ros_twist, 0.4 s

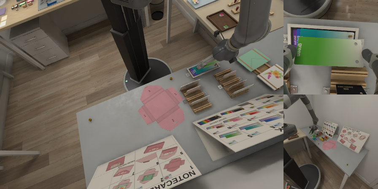R 540 -16 881, -25 17 -95, 55 83 0, 125, tips 0 -77 176, 30 109 169, 0 71 178, -30 108 169. Base. Camera 562 -574 1516, -35 26 -90, 81 57 -16

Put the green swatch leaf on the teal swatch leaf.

twist: {linear: {x: -0.023, y: 0.002, z: -0.047}, angular: {x: 0.40, y: 0.53, z: -0.03}}
gripper: {position: 0.110}
thumb: {thumb_x: 0.000, thumb_y: 0.000, thumb_z: 0.000}
index: {index_x: 0.000, index_y: 0.000, index_z: 0.000}
middle: {middle_x: 0.000, middle_y: 0.000, middle_z: 0.000}
ring: {ring_x: 0.000, ring_y: 0.000, ring_z: 0.000}
cmd_vel: {linear: {x: 0.000, y: 0.000}, angular: {z: 0.000}}
